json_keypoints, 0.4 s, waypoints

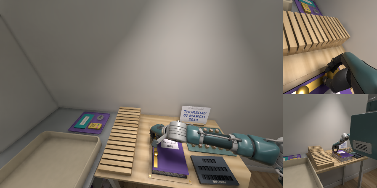R 467 -86 70, 0 0 -100, 86 50 0, 14, tips 20 33 124, 24 59 124, 5 65 125, -10 43 56, -22 42 51. Base. Camera 142 -2 613, 84 0 -55, 0 -100 0
{"arm": {"points": [466.8, -85.8, 190.3, 452.3, -94.4, 70.3, 481.3, -77.5, 70.3], "thumb": [19.5, 33.3, 123.7], "index": [24.1, 58.7, 124.4], "middle": [5.2, 65.0, 125.3], "ring": [-10.4, 43.1, 55.6], "little": [-21.9, 41.8, 50.9]}, "base": [0.0, 0.0, 0.000]}

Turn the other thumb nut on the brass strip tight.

{"arm": {"points": [468.0, -87.4, 189.9, 448.5, -99.1, 70.0, 486.7, -76.8, 69.8], "thumb": [18.6, 26.3, 123.7], "index": [24.1, 66.4, 124.7], "middle": [5.2, 70.2, 125.5], "ring": [-10.4, 42.1, 56.6], "little": [-22.0, 41.8, 51.9]}, "base": [-0.1, 0.1, 0.000]}
